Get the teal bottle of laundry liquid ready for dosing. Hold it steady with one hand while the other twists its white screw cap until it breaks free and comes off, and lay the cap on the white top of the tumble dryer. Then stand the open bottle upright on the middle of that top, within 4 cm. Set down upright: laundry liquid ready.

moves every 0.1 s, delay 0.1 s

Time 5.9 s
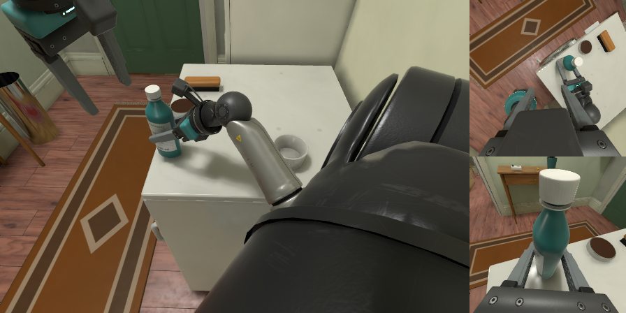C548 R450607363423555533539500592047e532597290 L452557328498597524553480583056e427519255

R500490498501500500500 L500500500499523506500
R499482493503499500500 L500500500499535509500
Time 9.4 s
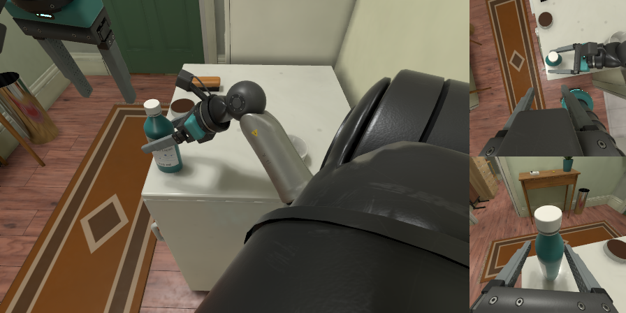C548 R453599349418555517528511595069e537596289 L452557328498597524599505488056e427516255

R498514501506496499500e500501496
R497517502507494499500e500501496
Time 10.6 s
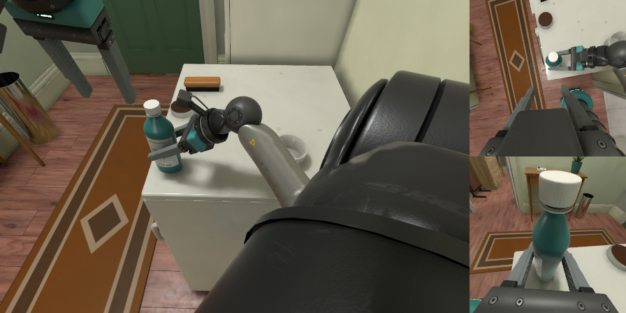C548 R451607350418554516519500598047e538597288 L452557328498597524599505488056e427516255

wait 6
R500496500
R500491500501500500500
R499483498503501500500
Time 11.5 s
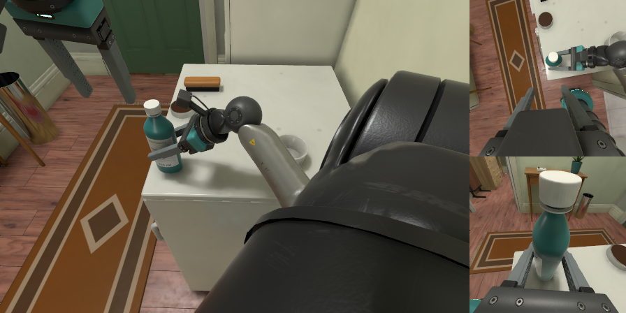C548 R451606350418554516519500598047e538597288 L452557328498597524599505488056e427516255

R497479494505502500500
R494484487509503501500
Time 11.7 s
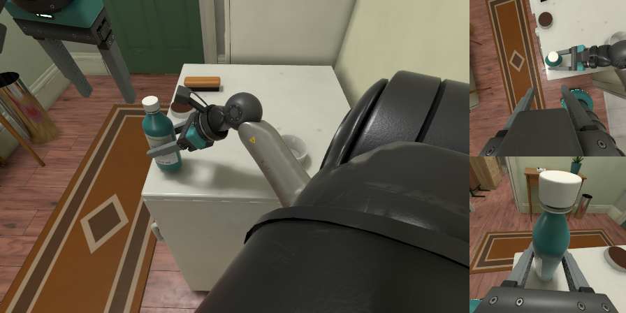C548 R451602349418554518520497598047e538597288 L452557328498597524599505488056e427516255

R491491482512504502500
R491495482512505502500
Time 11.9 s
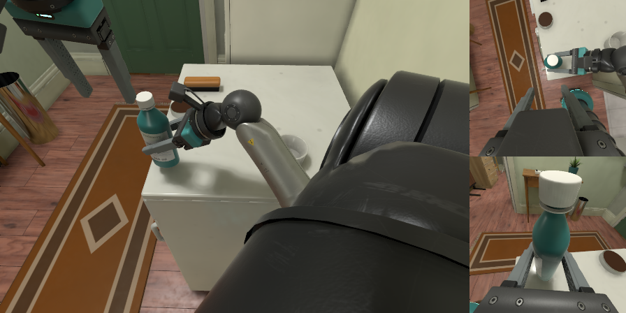C549 R450600346418552524522490597048e538598282 L452557328498597524599505488056e427516255

R493497485509504501500
R495499490506502501500
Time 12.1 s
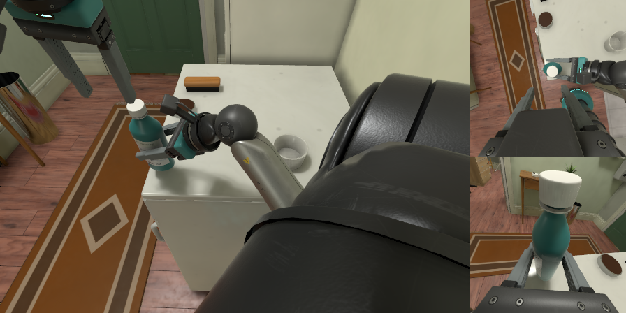C548 R448599342418548532526482595048e537599276 L452557328498597524599505488056e427516255

R497500494504501501500
hold
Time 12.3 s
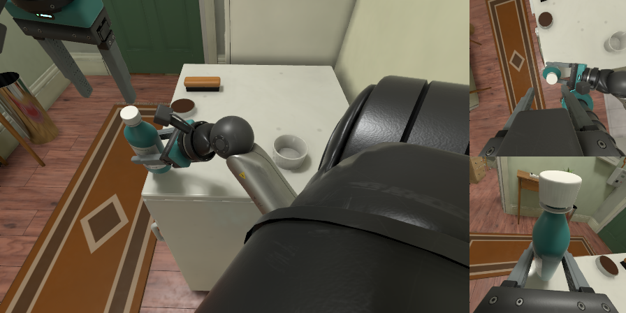C548 R447599340418546535527478594048e537599274 L452557328498597524599505488056e427516255

hold
R500499500
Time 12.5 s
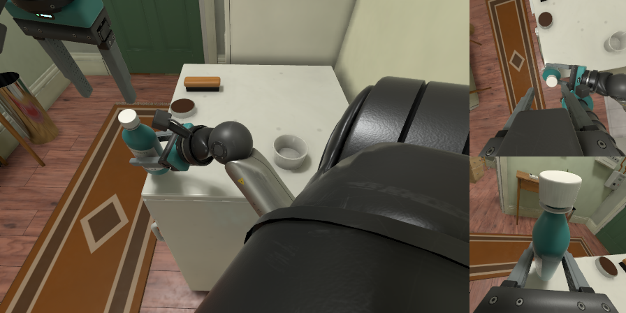C548 R447599340418546535528478594048e537599273 L452557328498597524599505488056e427516255

hold
L500501500
L501504501
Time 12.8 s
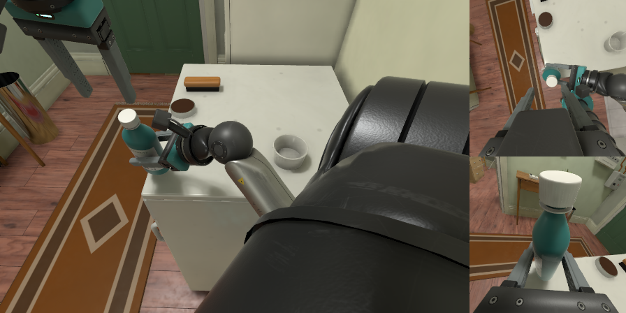C548 R446599340418546535528478594048e537599273 L452557328498597524599505488056e427516255

L503509502500500500493
L505516503
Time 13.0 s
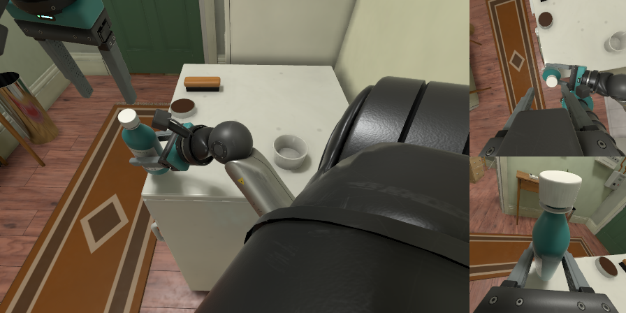C548 R446599340418546535528478594048e537599273 L452558328498597524599505488056e427517255

L506522504500500500494
R500500500 L505524505
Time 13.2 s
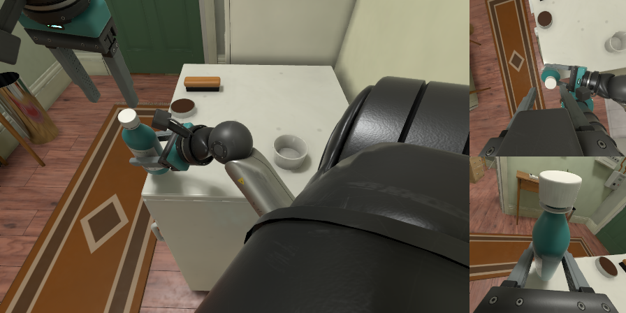C548 R446599340418546535528478594048e537599273 L453562329498597524599505488046e428520256

L503522505e503515504
L501517504
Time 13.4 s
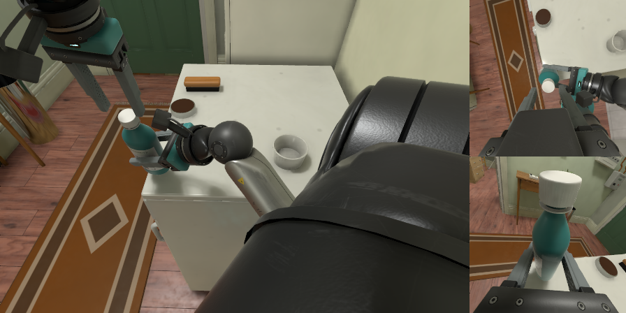C548 R446599340418546535528478594048e537599273 L454567330498597524599505488046e428523257

L500511503
L500506501
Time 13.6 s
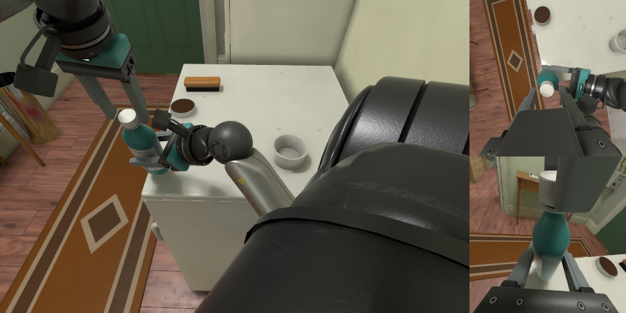C548 R446599340418546535528478594048e537599273 L454570331499597524599504488046e428524257

hold
hold
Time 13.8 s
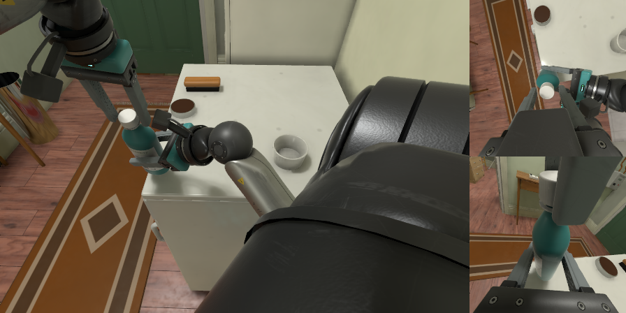C548 R446599340418546535528478594048e537599273 L455571331499597524599504488046e428525257

L499499500500500500460
L500500500500500500460
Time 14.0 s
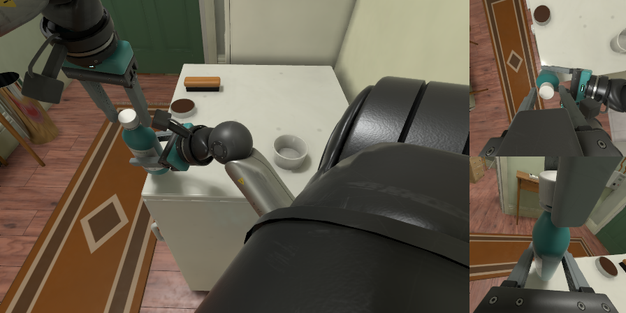C548 R446599340418546535528478594048e537599273 L455571331499597524599504488046e428525257

L500500500500500500460
L500501500500500500465
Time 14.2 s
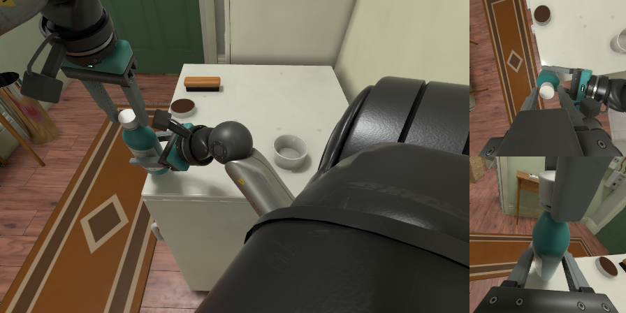C548 R447599340418546535528478594048e537599273 L454571331498597524599505488031e428525257

hold
hold
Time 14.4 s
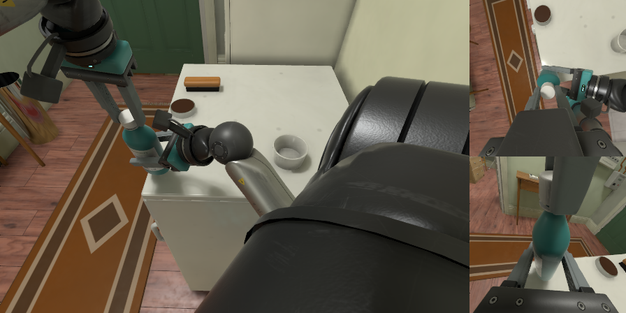C548 R447599340418546535528478594048e537599273 L454571331498597524599505488029e428525257

L501500500500499500500
L501500500500493498500
R500499500501501499500 L501500500501484495500
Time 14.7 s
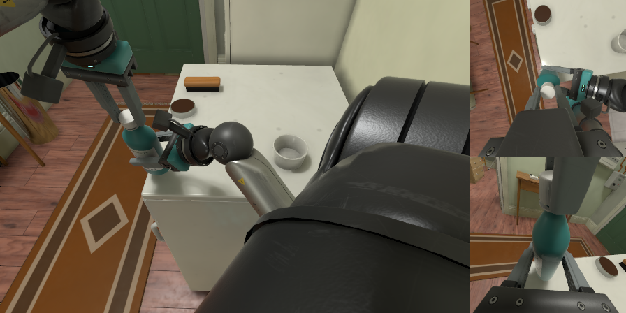C548 R447599340418546535527478594048e538599273 L454571331498597524599505489029e429525257

L501500500502472492500
L501500500502462490500
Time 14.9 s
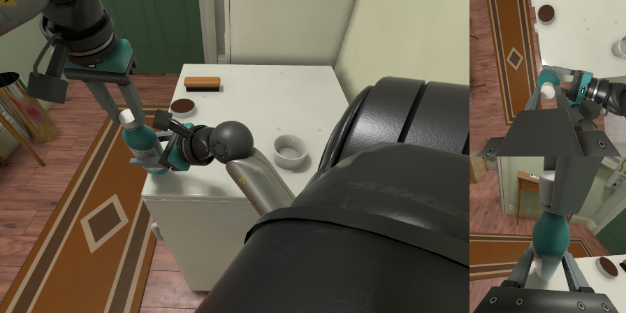C548 R447599340418546535527478594048e537599273 L454571331498597524600501504029e428525257

L501500501502455488500
L501500501503451487500
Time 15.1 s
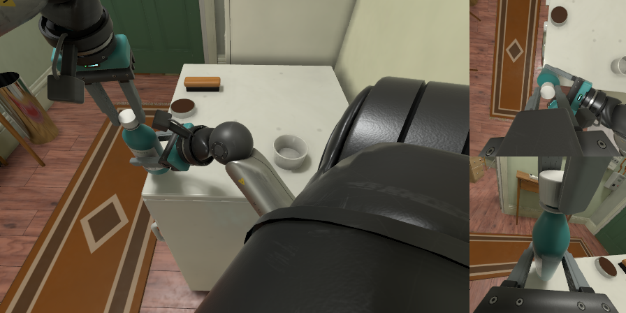C548 R447599340418546536528477593048e537599273 L454571331498597523591492541029e429525257

L501500501504448487500
L501500501504448487500
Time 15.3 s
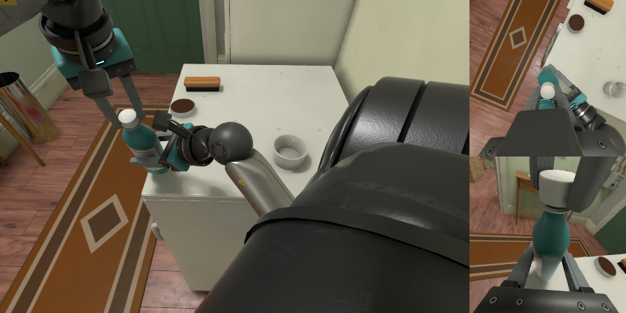C548 R447599340418545536528477593048e537599273 L454571331498597523575486564029e429526257

L502501501504448487500e500509501
L501501501504449487500
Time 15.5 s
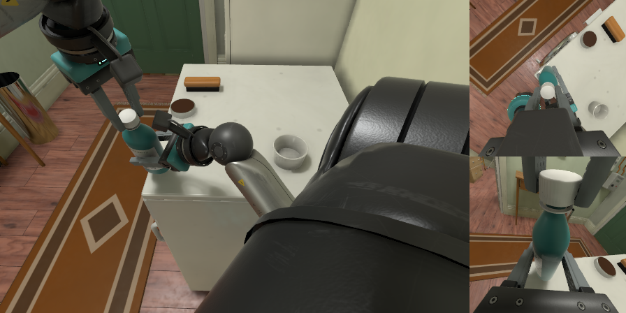C548 R447599340418545536528477593048e537600273 L454571331498597523544480588029e429527258

L501500501504450487500
L501500501504449486500
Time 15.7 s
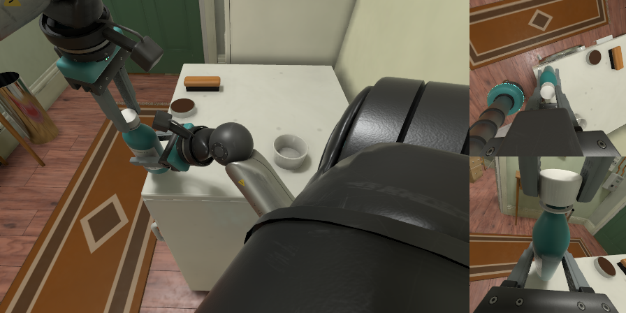C548 R447598340418545536528476593048e537599273 L454571331498597522507478597029e430528258

L501500501504449487500
R499500499498500499500 L501500502505448488500
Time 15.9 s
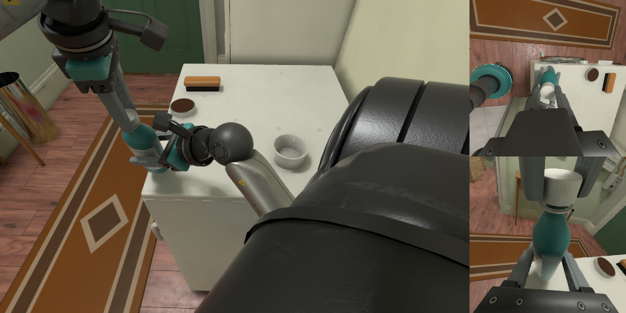C548 R447598340418544536528476593048e538599273 L454571331499598522460480590029e430529258

L501500502505448488500e498501499
R500501499 L500500502505448488500
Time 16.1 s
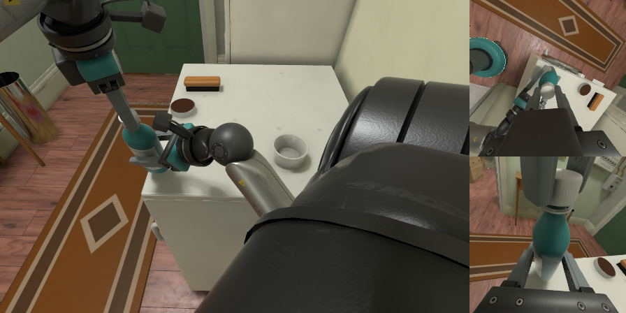C548 R446598340418544536528476593048e537599273 L454570331499598522435483574029e430529258

L500500502504449488500
L499500501504448488500e498501499
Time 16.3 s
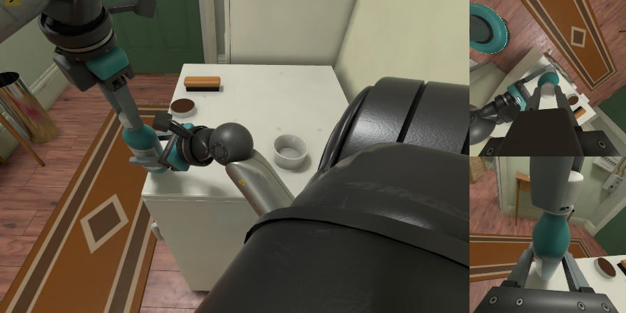C548 R446598340418544536528477593048e537599273 L455571331500597522411489545029e430530258

L499500501504448489500
L499500501504448489500
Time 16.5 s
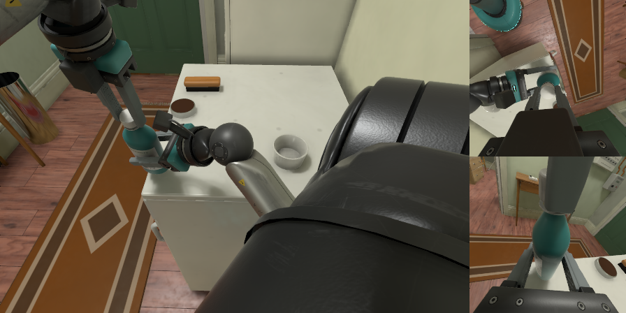C549 R446598340418544536528477593048e537599273 L455570331500597523400498509029e430530258

L499500501504448489500e499500500
L499500501503449489500e498495499
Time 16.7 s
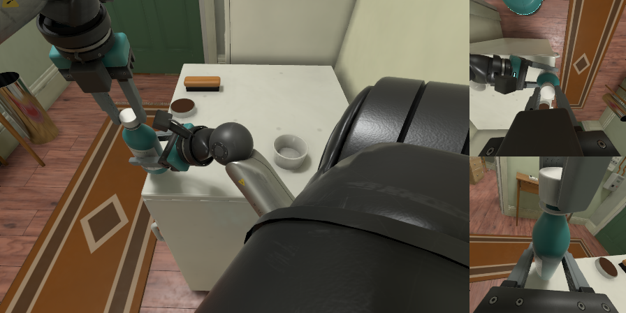C548 R446599340418545535528478593048e537599273 L455570331500597523404507472029e430530258

L499500501502448489500
L499500500502448489500
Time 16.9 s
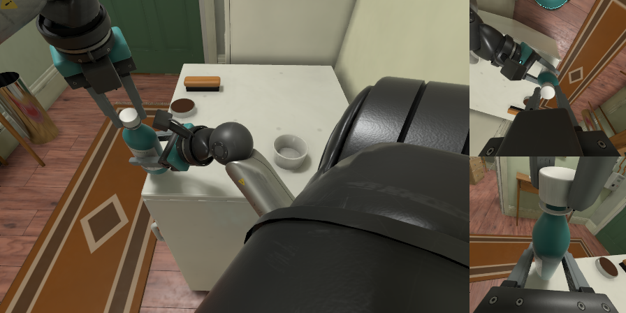C548 R446599340418545535528478594048e537599273 L455571331500597524422515439029e429530258

L500500500502449489500
L499500500502449488500e500496501
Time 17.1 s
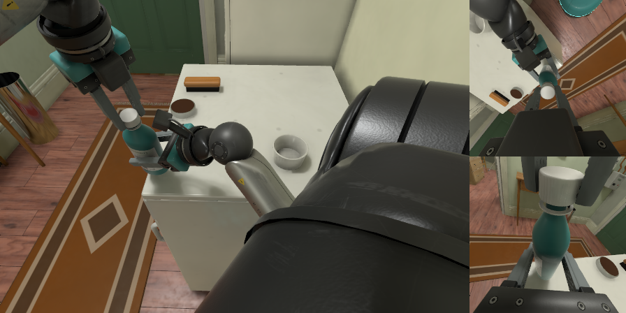C548 R446599340418545535528479594048e537599273 L455571331500597524452521415029e430531258

L499500500502448488500
L500499500502450489500
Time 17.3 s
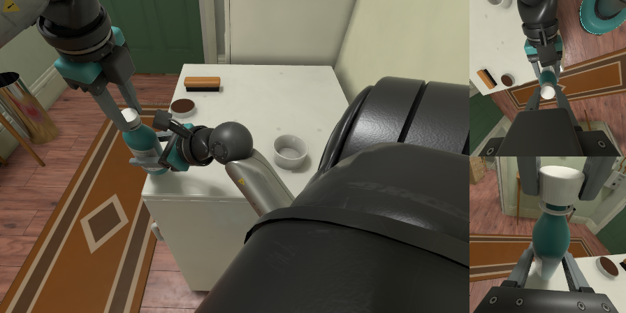C548 R446599340418546535528479594048e537599273 L454570331500597524489524404029e429530257

L501497499501462491500
L501496499501476494500
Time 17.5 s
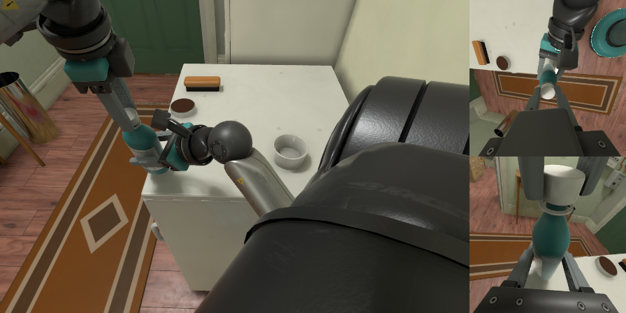C548 R446599340419546535528478593048e537599273 L454570331498597524524524406029e430530258

L500497499501488497500
L500499499500496499500
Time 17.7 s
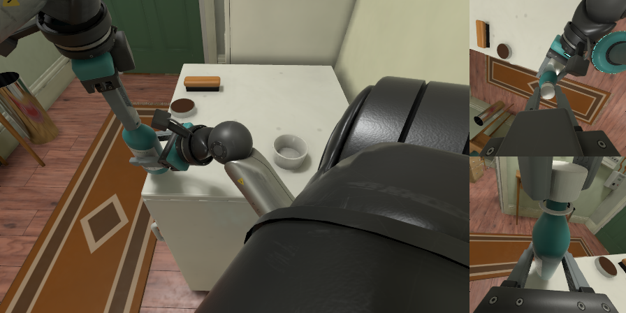C548 R446599340419546536528477593048e537599273 L455569331498597524538523410029e430530258

hold
hold
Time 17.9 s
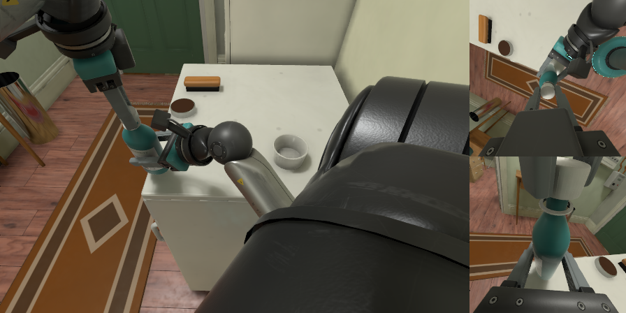C548 R446599340419546536528477593048e537599273 L454569331498597524540523411029e430530258

L500494499
L500489498e497488499
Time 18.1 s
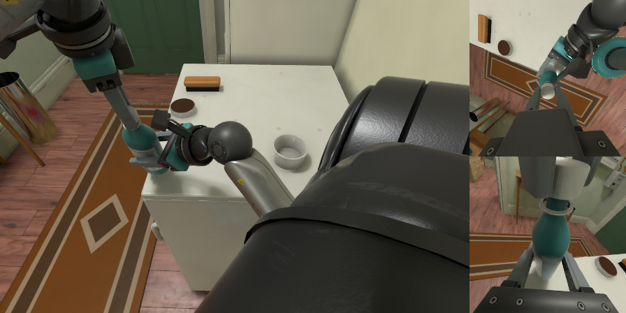C548 R446599340419546536528477593048e537599273 L454569331498597524540523411029e430530258

L500486497e496483497
R501500500e498501499 L500487496e496486497
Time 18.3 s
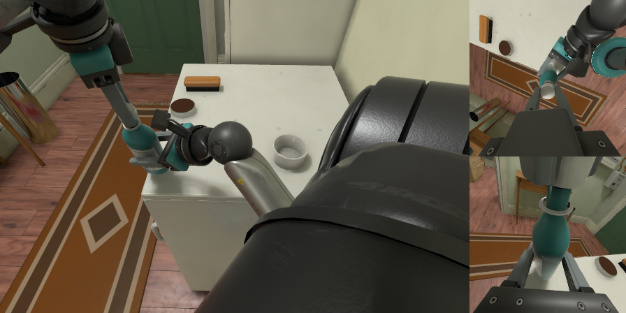C548 R446599340419546536528477593048e537599273 L454567330498597524540523411029e429527257

R504500503500501500500 L501491497
R509499509499503500500 L501496499
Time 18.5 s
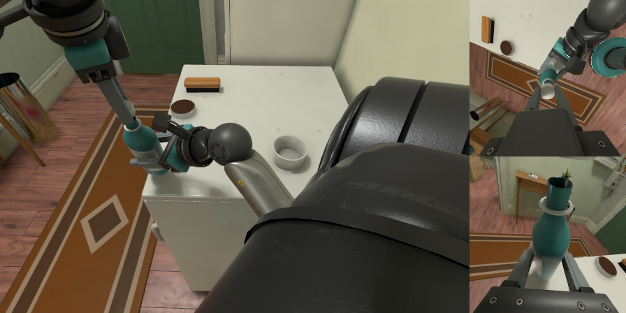C548 R447599340419546536528478593048e537600273 L455564329498597524539523411029e429525257

R517499518498507501500 L502498504501499498500
R525500525498510501500 L505500509502497497500
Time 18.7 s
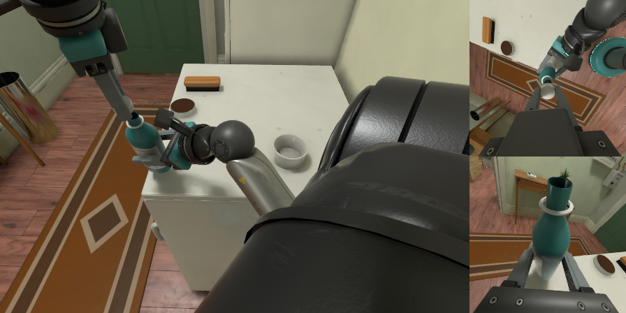C548 R449599343420546538531479593048e537599273 L455563330499597524540523411029e429524257

R534500532497513501500 L510500518504493494500
R540500538497515501500 L514502525506491492500
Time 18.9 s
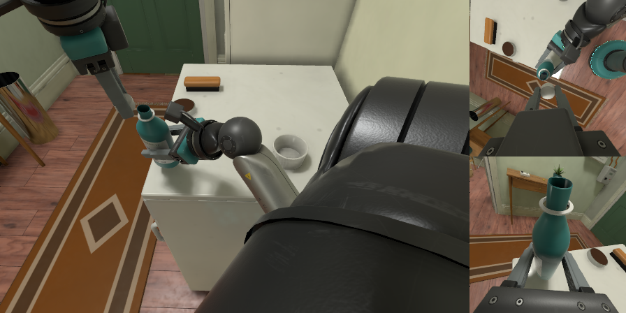C548 R455599349423546543539480590048e539599273 L456563332501597526543523413029e431525259

R542500541496516502500 L515512528507489490500
R542500541496516502500 L514524526508488489500
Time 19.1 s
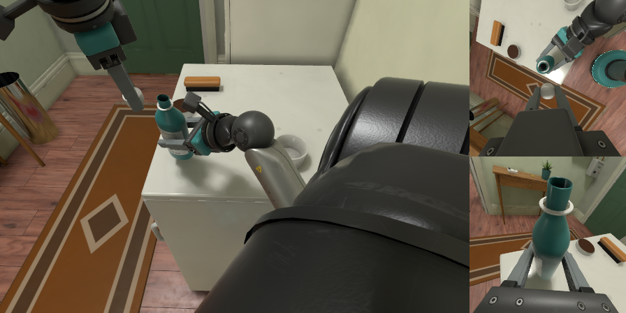C548 R464599357428547551549483586048e540599275 L459564338505595530551523417029e434526260

R542500541496516502500 L510538518508489490500
R542500540496516501500e497499512 L506549510507491491500
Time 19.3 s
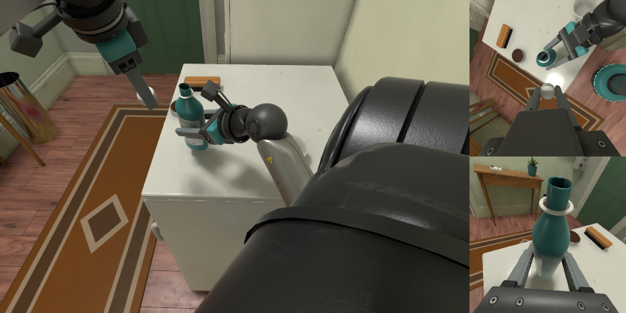C548 R473599366433548557559487580048e541598277 L462570343510593536561523424029e434532260

R542500540496517501500 L503555505506492492500
R542500540496517502500 L502555504505492492500e499545489
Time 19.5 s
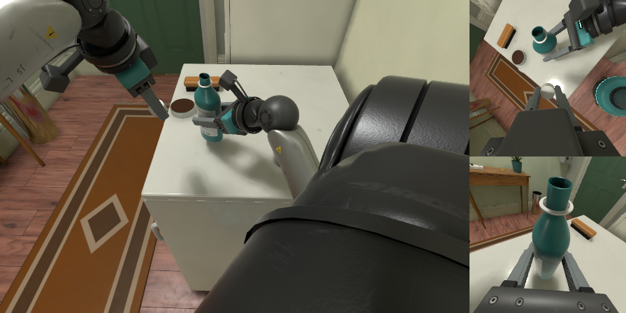C548 R482599375440549563568490573048e540598280 L463581345513590541567522429029e432541258

R543500540496516502500 L502554504505492493500e503543489
R544501540496516501500 L502554504505493493500e504537488
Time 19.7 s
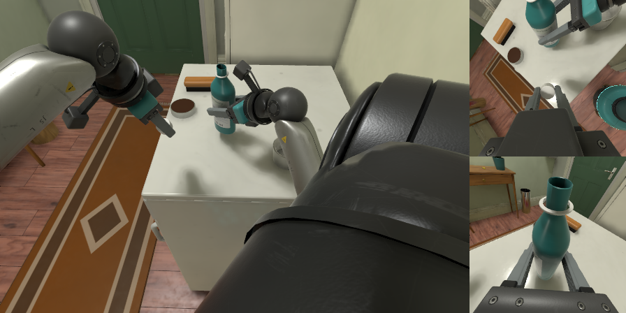C548 R491599384447550568577494564048e539597284 L463593346515588544573520434029e433551256

R543500539497516501500 L501550503504494494500
R541501538497516502500 L501545502503495495500
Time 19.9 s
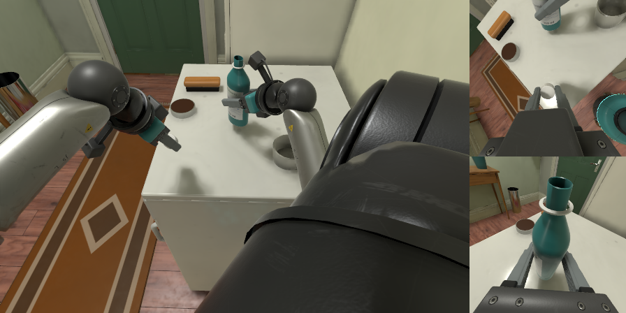C548 R500600393455552573584496555048e539596289 L464605346517586548577519439029e434557253

R536504533497514502500 L501536501502496497500
R529507526497511501500 L500528500502497498500
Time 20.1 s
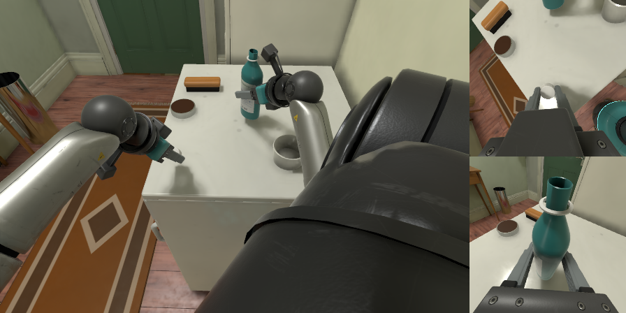C548 R509600401463553576589499545048e539595294 L464614347518585550580518443029e436562252

R516509514498507500500 L500517500
R506510505 L500510500
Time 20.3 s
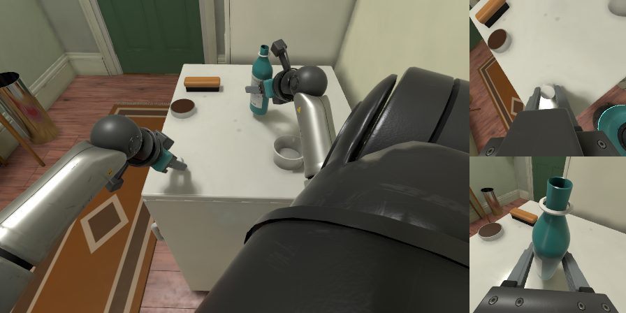C548 R514602406468554577592500539048e538594296 L464620347518584552581517444029e437564251

hold
R500503499
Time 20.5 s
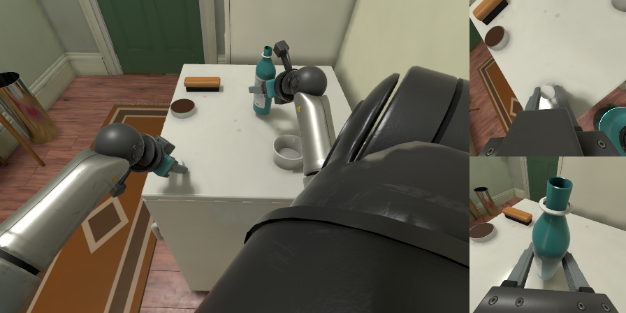C548 R515604406469555578593500537047e538594296 L464621347518583552581518444029e437564251

hold
hold
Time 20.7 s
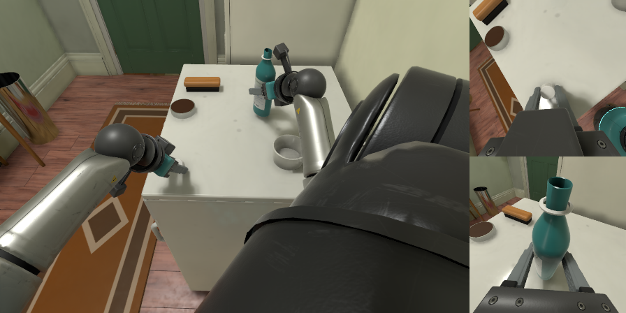C548 R515604406469555578593500537047e538594295 L464621347518583552581518444029e437564251

L500500500
hold
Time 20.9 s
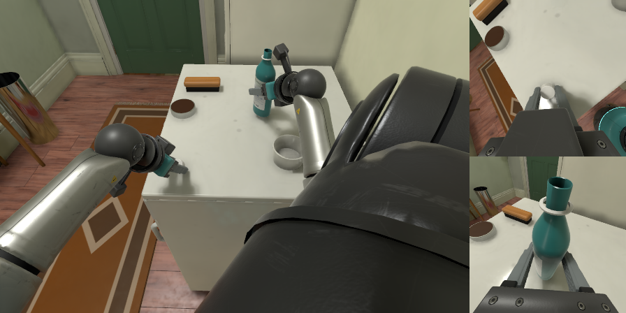C548 R515604406469555578593500537048e538594295 L464621347518583552581518444029e437564251

hold
hold
